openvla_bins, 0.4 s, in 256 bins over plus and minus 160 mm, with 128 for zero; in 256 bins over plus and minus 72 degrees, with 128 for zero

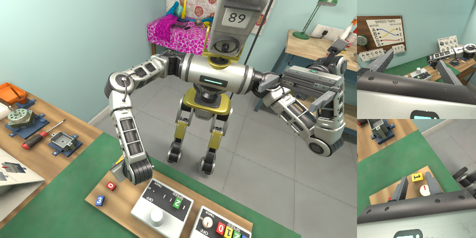R -230 170 648, -56 7 83, 69 -51 51, 45. L 257 -56 385, -83 43 -37, -55 -47 69, 110. Base. Camera 678, 8 -66 -75

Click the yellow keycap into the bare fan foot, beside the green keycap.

119 136 147 128 128 128 104 128 128 128 128 128 128 255 128 128 128
